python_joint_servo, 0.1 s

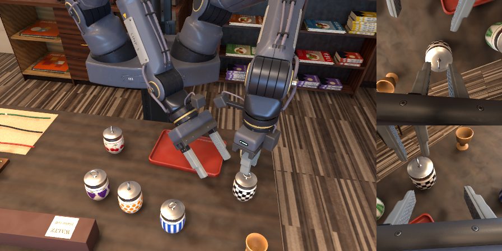R joints -38 67 -13 92 -12 -18 2, 563 156 864, 57 51 -64, 66 -75 0, 75. L joints 15 54 24 70 -44 66 -109, 594 230 891, 0 0 -100, -76 65 0, 25. Torso joints 530. Camera 1036 54 1371, -77 6 -63, 6 100 3
right.servo_j([-0.667, 1.168, -0.226, 1.610, -0.208, -0.308, 0.029])
right.gripper.move(0.075)
left.servo_j([0.257, 0.946, 0.424, 1.226, -0.776, 1.147, -1.895])
left.gripper.move(0.025)
torso.move(0.530)

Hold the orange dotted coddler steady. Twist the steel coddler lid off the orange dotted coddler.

right.servo_j([-0.961, 1.175, -0.588, 1.554, 0.193, 0.080, 0.202])
right.gripper.move(0.060)
left.servo_j([0.246, 0.917, 0.441, 1.181, -0.701, 1.228, -1.836])
left.gripper.move(0.035)
